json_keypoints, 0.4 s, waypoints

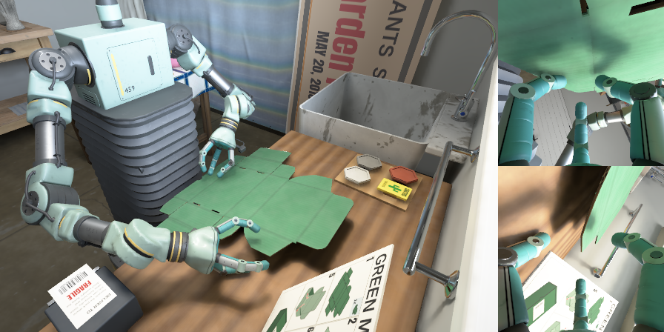R 706 -188 838, 64 68 -34, 24 25 94, 91, tips 0 -54 147, 46 27 147, -46 26 147. L 379 17 786, 14 -73 -67, 98 21 -2, 45, tips 0 30 146, 26 -16 147, -26 -15 146. Base. Camera 931 -494 1362, -49 63 -60, 79 61 0
{"right": {"points": [629.0, -270.3, 878.7, 693.0, -202.0, 785.4, 719.3, -174.3, 889.7], "thumb": [0.0, -53.9, 146.9], "index": [46.2, 26.8, 146.6], "middle": [-46.4, 26.5, 146.6]}, "left": {"points": [361.5, 104.7, 865.8, 410.2, 23.9, 784.9, 347.1, 10.4, 786.2], "thumb": [0.0, 30.4, 146.3], "index": [26.3, -15.8, 146.8], "middle": [-25.8, -14.8, 146.4]}, "base": [0.0, 0.0, 0.000]}

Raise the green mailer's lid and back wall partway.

{"right": {"points": [632.9, -257.8, 877.4, 695.3, -186.9, 784.8, 719.3, -158.4, 890.0], "thumb": [0.0, -54.1, 146.9], "index": [46.5, 27.0, 146.7], "middle": [-46.4, 26.7, 146.7]}, "left": {"points": [360.7, 104.0, 866.4, 411.4, 24.2, 785.4, 346.5, 10.3, 785.7], "thumb": [0.0, 30.6, 147.2], "index": [29.6, -16.8, 147.5], "middle": [-24.8, -14.3, 146.0]}, "base": [0.0, 0.2, 0.000]}
